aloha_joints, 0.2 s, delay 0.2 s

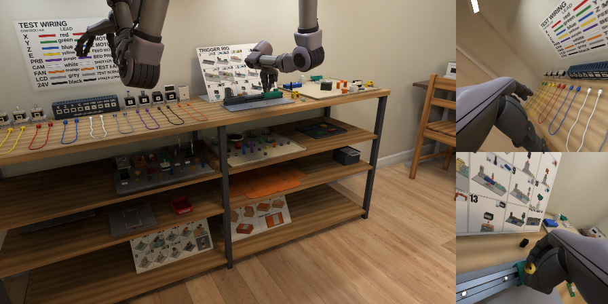R joints -2 11 92 -22 -72 67, 434 -429 912, 1 1 -100, 49 -87 0, 20, tips 14 29 124, 22 64 125, 5 64 125, -12 41 57, -27 39 52. L joints 10 16 130 155 106 -144, 472 334 1140, 12 23 -97, -62 -74 -25, 96, tips 15 12 123, 26 -105 124, 5 -106 125, -16 -106 122, -40 -102 103. Torso joints 701. Base. Camera -711 622 1236, 75 -52 -39, -59 -81 -5
[0.178, 0.286, 2.272, 2.703, 1.850, -2.505, 1.00, 0.015, 0.012, 0.123, 0.026, -0.105, 0.124, 0.005, -0.106, 0.125, -0.016, -0.106, 0.122, -0.040, -0.102, 0.103, -0.034, 0.197, 1.598, -0.380, -1.259, 1.166, 0.20, 0.014, 0.029, 0.124, 0.022, 0.064, 0.125, 0.005, 0.064, 0.125, -0.012, 0.041, 0.057, -0.027, 0.039, 0.052, 0.701, 0.000, 0.000, 0.000]

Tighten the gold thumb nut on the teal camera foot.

[0.179, 0.286, 2.271, 2.705, 1.851, -2.505, 1.00, 0.015, 0.012, 0.123, 0.026, -0.105, 0.124, 0.005, -0.106, 0.125, -0.016, -0.106, 0.122, -0.040, -0.102, 0.103, 0.219, 0.116, 1.300, -0.506, -1.678, 1.799, 0.05, 0.017, 0.039, 0.121, 0.022, 0.059, 0.123, 0.005, 0.059, 0.123, -0.012, 0.042, 0.056, -0.027, 0.040, 0.051, 0.701, 0.000, 0.000, 0.000]
